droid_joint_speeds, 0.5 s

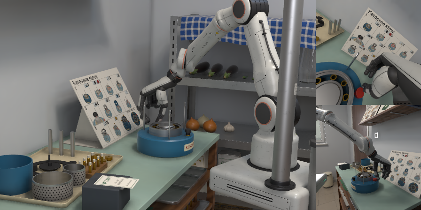R joints 14 20 107 37 34 -79, 673 -49 94, 0 1 -100, 93 36 1, 28, tips 20 43 175, 33 93 178, 9 93 178, -14 57 94, -31 56 85. Torso joints 457. Base. Camera -789 1433 607, 68 -70 -21, -72 -70 2

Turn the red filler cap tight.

[0.04, -0.01, 0.01, 0.01, 0.03, -0.06, 0.71, 0.004, -0.007, 0.002, 0.000, 0.000, 0.000, 0.000, 0.000, 0.000, 0.000, 0.000, 0.000, 0.000, 0.000, 0.000, 0.000, 0.000, 0.000, 0.000]
